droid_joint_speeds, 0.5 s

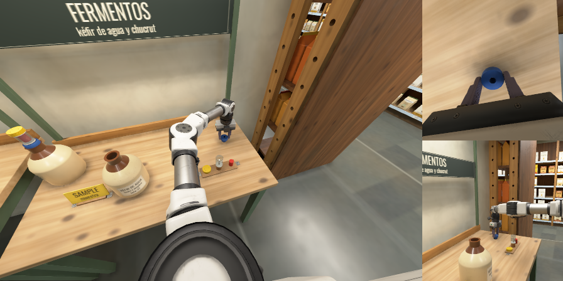R joints -10 86 102 54 86 78 136, 879 -189 35, 0 0 -100, -1 -100 0, 47. Torso joints 616. Base. Camera 250 -12 669, 69 -10 -72, -15 -99 0

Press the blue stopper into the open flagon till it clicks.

[-0.07, 0.11, -0.04, 0.12, -0.05, 0.09, -0.13, 0.68, 0.000, 0.000, 0.000, 0.000]
